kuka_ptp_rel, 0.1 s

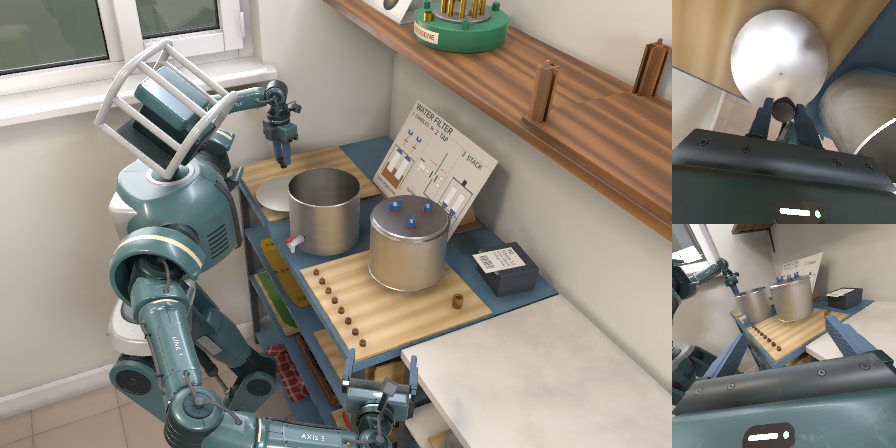R joints 69 66 -86 73 0 78 -107, 489 -279 175, 9 100 0, 100 -9 0, 109. L joints 98 125 -85 122 -85 100 43, 189 519 152, 5 -5 -100, 72 -70 7, 30. Torso joints 381. Base. Camera 447 -1115 1108, -5 81 -59, 100 6 0

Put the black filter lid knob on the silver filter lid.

R: PTP_REL {A1 0.05, A2 0.07, A3 0.02, A4 0.05, A5 0.01, A6 0.02, A7 0.05}
L: PTP_REL {A1 -0.54, A2 0.19, A3 -2.26, A4 0.04, A5 -1.52, A6 -2.20, A7 2.38}
L: GRIP(19.4)
